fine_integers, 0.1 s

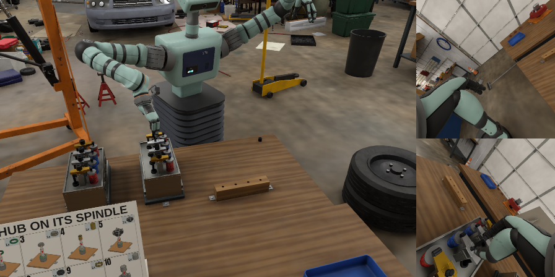R 455 -426 209, 0 0 -100, 100 -8 0, 5, tips 13 26 104, 13 51 105, 6 37 53. L 458 316 536, 0 0 -100, -100 0 0, 81, tips 13 10 103, 18 -89 104, 3 -90 105. Base. Camera 1423 -842 834, -70 48 -53, 57 82 -1
45453,-42628,20895,23073,21284,70,530,1309,2642,10392,1301,5133,10480,586,3731,5278,45827,31615,53616,-22186,22207,-5,8060,1270,1034,10331,1783,-8904,10426,346,-8953,10525,0,0,0

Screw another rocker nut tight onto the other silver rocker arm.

45486,-42618,20834,23070,21285,75,0,1381,3533,10149,1479,4336,10251,578,3731,5343,45837,31611,53614,-22187,22208,-24,8060,1270,1034,10331,1783,-8904,10426,346,-8953,10525,-11,-5,-1
